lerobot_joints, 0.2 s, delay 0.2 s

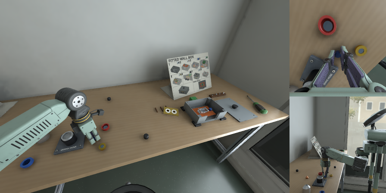R joints -87 100 78 126 75 93 21, 576 145 25, 1 0 -100, -87 -49 -1, 16. Torso joints 598. Base. Head -16 37. Camera 240 -23 491, 77 -21 -61, -27 -96 0
{"j1.pos": -87.4, "j2.pos": 100.1, "j3.pos": 77.5, "j4.pos": 126.0, "j5.pos": 75.0, "j6.pos": 93.3, "j7.pos": 20.5, "grip.pos": 13, "t1.pos": 597.9, "forward.pos": 0.0, "left.pos": 0.0, "turn_left.pos": 0.0, "pan.pos": -15.6, "tilt.pos": 37.4}

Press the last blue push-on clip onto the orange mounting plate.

{"j1.pos": -85.7, "j2.pos": 102.5, "j3.pos": 69.4, "j4.pos": 133.0, "j5.pos": 73.8, "j6.pos": 88.6, "j7.pos": 10.1, "grip.pos": 0, "t1.pos": 597.9, "forward.pos": 0.1, "left.pos": 0.0, "turn_left.pos": 0.0, "pan.pos": -15.5, "tilt.pos": 37.4}
